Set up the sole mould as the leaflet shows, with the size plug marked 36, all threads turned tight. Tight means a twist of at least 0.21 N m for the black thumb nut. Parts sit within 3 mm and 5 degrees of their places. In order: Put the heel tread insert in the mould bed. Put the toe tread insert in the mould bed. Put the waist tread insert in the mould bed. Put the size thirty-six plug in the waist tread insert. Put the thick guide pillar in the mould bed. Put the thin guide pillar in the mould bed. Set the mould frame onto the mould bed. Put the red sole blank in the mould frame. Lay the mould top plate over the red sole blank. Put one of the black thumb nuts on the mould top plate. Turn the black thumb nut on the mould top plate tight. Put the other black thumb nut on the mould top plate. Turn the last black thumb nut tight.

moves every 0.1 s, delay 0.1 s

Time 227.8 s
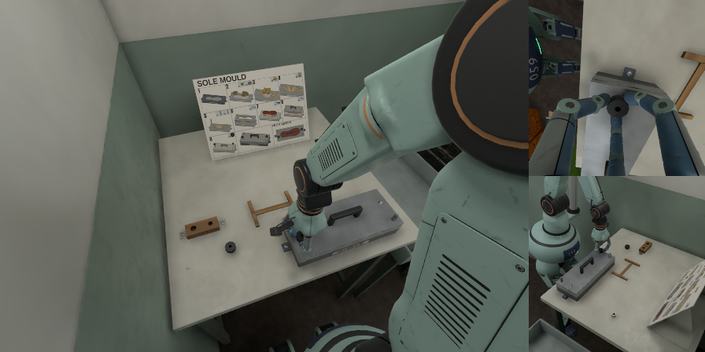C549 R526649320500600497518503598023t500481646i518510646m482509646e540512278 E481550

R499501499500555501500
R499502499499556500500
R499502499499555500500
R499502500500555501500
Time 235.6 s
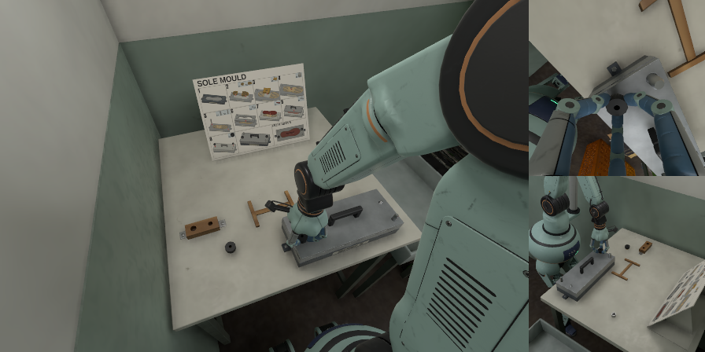C549 R526648321500600500583500556022t500481646i516510646m484511646e540511277 E481550

R499499499500556501500
R499499499500556500500
R499499500500556500500
R499499500500556500500
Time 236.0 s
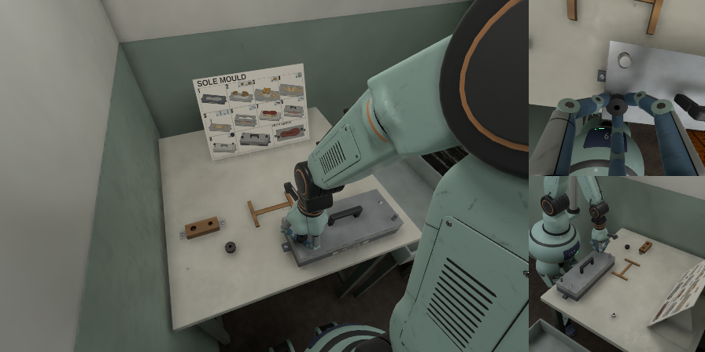C549 R526648321500600500597500475022t500481646i516510646m484511646e540511277 E481550

R499499500500556501500
R499499500500552501500m528479478
R500499500500532500500
R499499500500511500500
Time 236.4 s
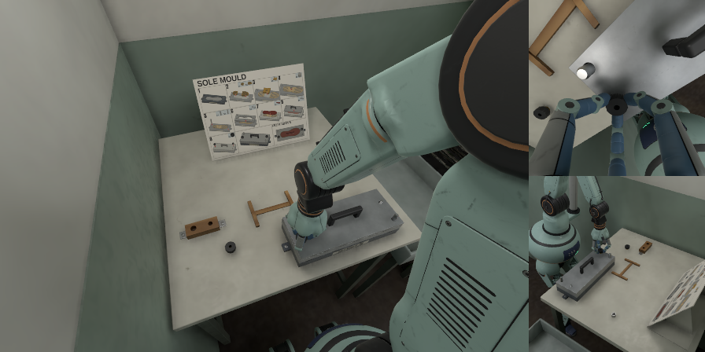C549 R526648321500600500552500415022t500481646i516510646m484510646e540511277 E481550

R499499500
hold
Rt500520490i476484484m522484485
Rt500507497i491494496m508494496
Rt500499500i501500500m499500500
R499499500500499500500t500497500i502501500m497501500
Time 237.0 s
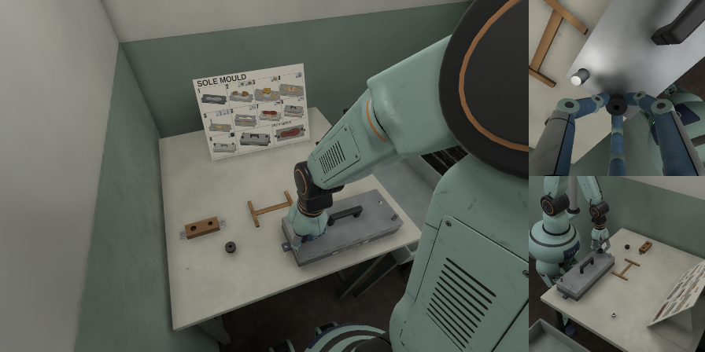C549 R526648321500600500549500413025t500479646i518511647m483511646e540511277 E481550

R500500500500495500500t500496500i504502500m496502500
R500500500500476500500t500491500i508505499m492504500
R500500500500455500500t500493500i508504499
R500500500500446500500i505503500
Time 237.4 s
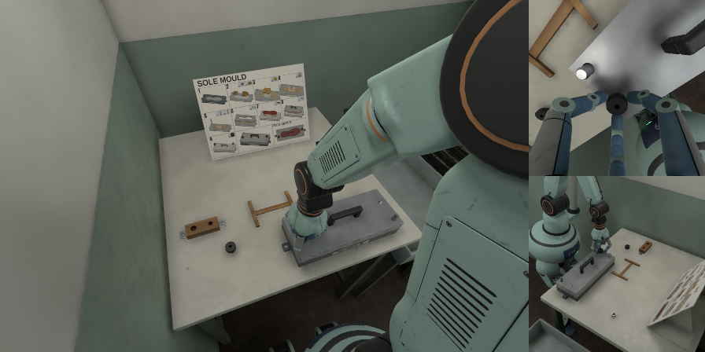C549 R526648321500600500576500435041t500471647i524515646m476514646e540511277 E481550

R500500500500444500500i502501500
R500500500501444500500
R500500500501444500500
R500500500500444499500
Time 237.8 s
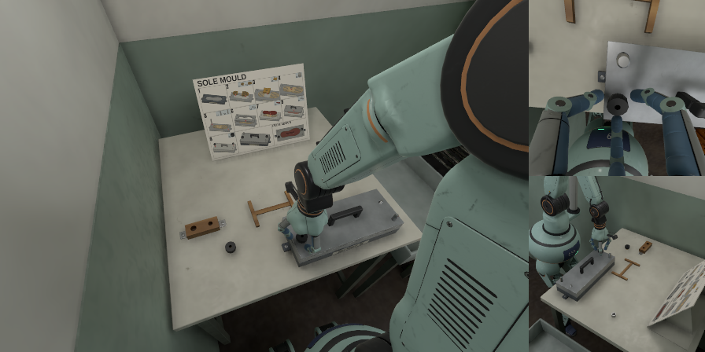C549 R526648321500600500599500513044t500470646i526516646m474515646e540511276 E481550

R500500500500444499500
R500500500500444500500
R500500500500443500500
R500500500500445499500
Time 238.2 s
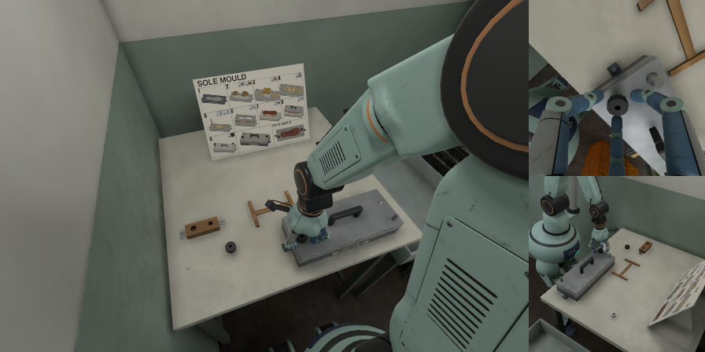C549 R526648321500600500556500583044t500470646i526516646m474515646e540511277 E481550

R500500500500445499500
R500500500500445500500
R500500500500444500500
R500500500500443500500
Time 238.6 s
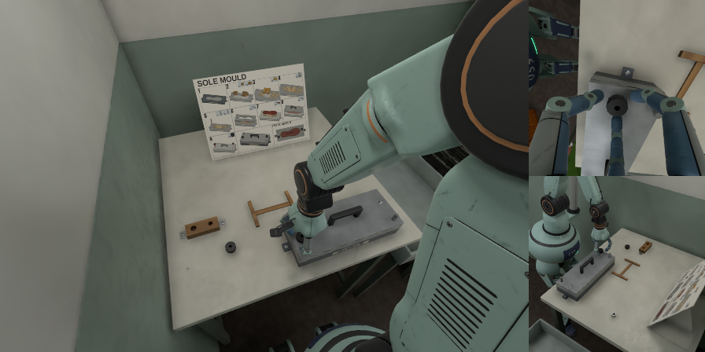C549 R526648321500600500486500599044t500470646i526516646m474515646e540511277 E481550

R500500500500444499500
R500500500500444499500
R500500500500445500500
R500500500500445500500
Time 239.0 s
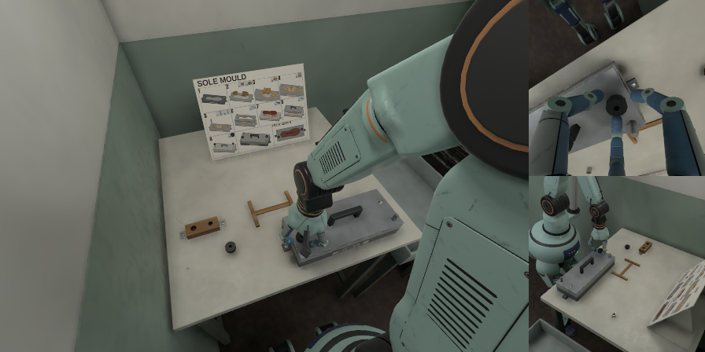C549 R526648321500600500412500547044t500470646i526516646m474515646e540511277 E481550

R500500500500444499500
R500500500500444499500
R500500500500444500500
R500500500500444500500
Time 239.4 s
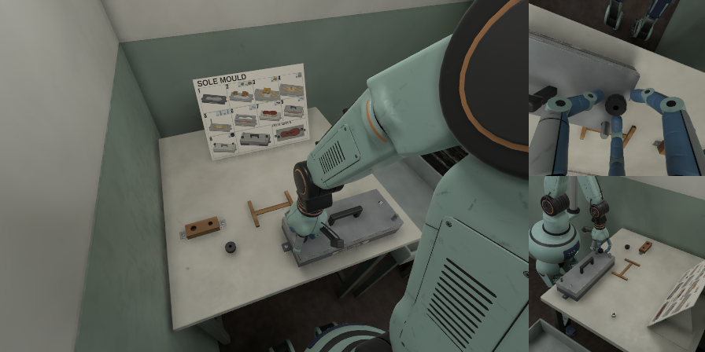C549 R526648321500600500406500465044t500470646i526516646m474515646e540511277 E481550

R500500500501444500500
R500500500501444500500
R500500500500444499500
R500500500500445499500
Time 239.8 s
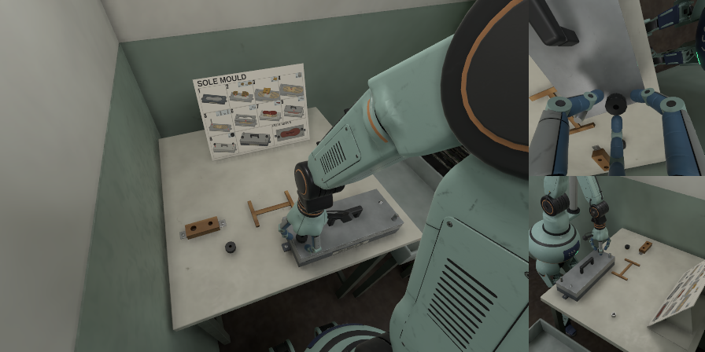C549 R526648321500600500464500407044t500470646i526516646m474515646e540511277 E481550

R500500500500448500500
R500500500500468500500
R500500500500489500500
hold
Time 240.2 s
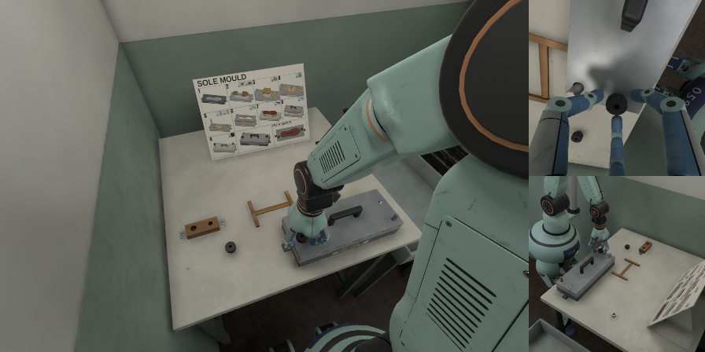C549 R526648321500600500513500401044t500470646i526516646m474515646e540511277 E481550

hold
Rt500506500i495497500m505497500
R500500500500502500500t500512500i490494500m510494500
R500500500500503500500t500512500i490494500m510494500
R500500500500508500500t500502500i498498500m502499500
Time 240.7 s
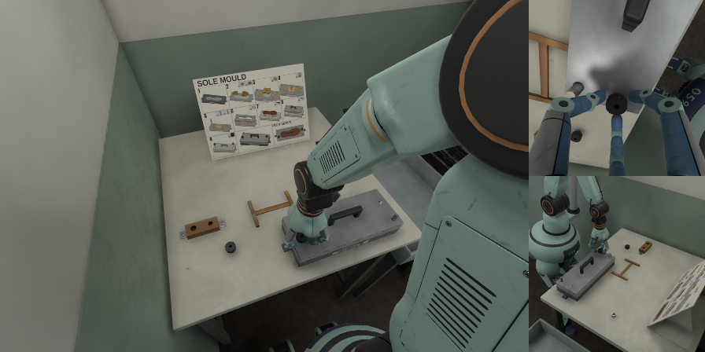C549 R526648321500600500511500401030t500477647i520512647m480512647e540511277 E481550

R500500500500526500500t500506496i492495495m507496495
R500500499500545500500t500516491i480489487m518489488
R500500499500555500500t500522488i472486482m525485483
R500499500500556500500t500523487i471486480m526484481
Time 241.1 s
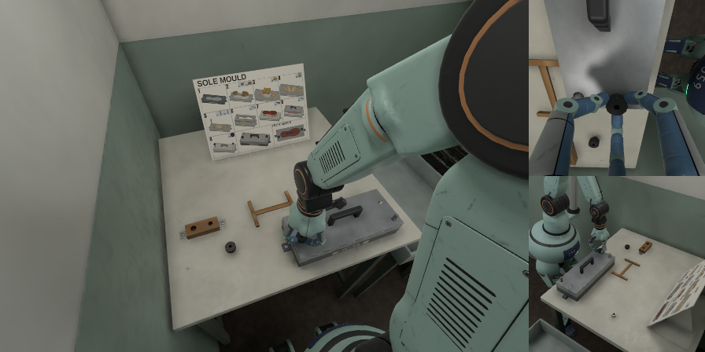C549 R526648321500600500465500406024t500480646i518509645m484510645e540511277 E481550

R500499500500556501500i472487481
R500499500500556501500
R499499499500556500500
R499499499500556500500t500521488
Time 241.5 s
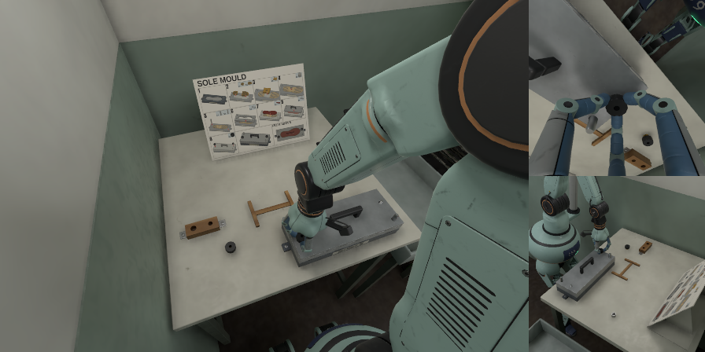C549 R526649321500600500411500454023t500481645i518509645m483510645e540511277 E481550

R500499500500556501500
R500499500499555501500
R500499500499556501500
R500499500500555500500i472488482
